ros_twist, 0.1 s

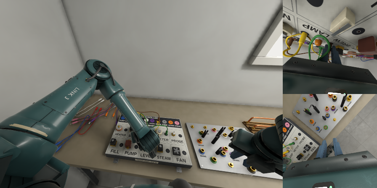R 349 -229 187, 24 -10 -97, -40 -92 -1, 22. L 415 153 60, 58 42 -70, -59 81 0, 11. Base. Head 20 34. Camera 111 30 536, 78 28 -56, 34 -94 0

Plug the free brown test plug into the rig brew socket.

right_twist: {linear: {x: 0.000, y: 0.000, z: 0.000}, angular: {x: 0.00, y: 0.00, z: 0.00}}
right_gripper: {position: 0.022}
left_twist: {linear: {x: 0.009, y: 0.004, z: -0.011}, angular: {x: 0.02, y: -0.04, z: 0.00}}
left_gripper: {position: 0.000}
cmd_vel: {linear: {x: 0.000, y: 0.000}, angular: {z: 0.00}}
head: {pan: 0.00, tilt: 0.00}
